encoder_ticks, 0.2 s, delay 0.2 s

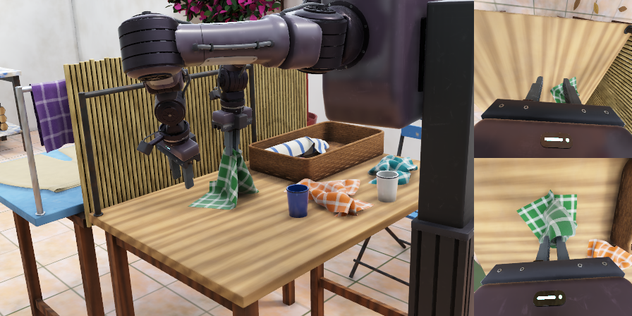R joints 99 14 -114 84 -67 5 -12, 528 -46 151, 10 -1 -99, -13 -99 0, 12. L joints 100 67 -116 117 -52 -2 37, 459 218 159, 22 -29 -93, 96 -13 26, 40. Torso joints 793. Camera -448 1068 583, 62 -72 -29, -77 -64 -5
3175,2206,746,3009,1282,2103,1914,12,3184,2812,731,3377,1454,2023,2474,40,793

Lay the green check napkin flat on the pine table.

3146,2205,744,3073,1295,2034,1979,7,3184,2811,731,3377,1454,2023,2474,40,793
